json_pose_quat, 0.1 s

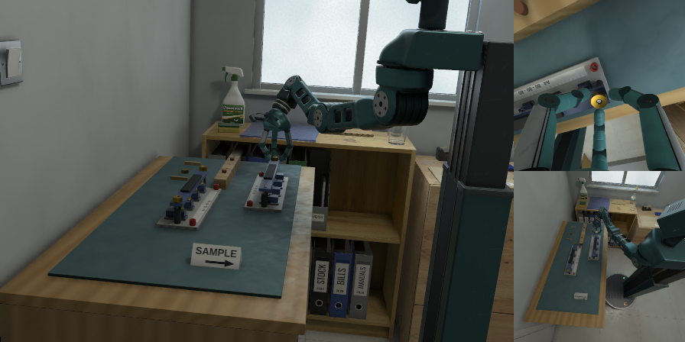R 407 -474 947, 1 1 -100, -77 -64 -1, 34, tips 0 -25 153, 22 13 152, -22 13 152. Base. Camera 278 1351 1409, 10 -96 -27, -99 -12 5
{"arm": {"position": [0.407, -0.474, 0.947], "rotation": [0.005, -0.904, 0.427, -0.001], "gripper": 0.034, "thumb": [0.000, -0.025, 0.153], "index": [0.022, 0.013, 0.152], "middle": [-0.022, 0.013, 0.152]}, "base": [0.000, 0.000, 0.000]}

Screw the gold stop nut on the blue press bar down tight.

{"arm": {"position": [0.407, -0.474, 0.945], "rotation": [0.005, -0.904, 0.428, 0.000], "gripper": 0.025, "thumb": [0.000, -0.020, 0.153], "index": [0.018, 0.011, 0.152], "middle": [-0.018, 0.011, 0.152]}}
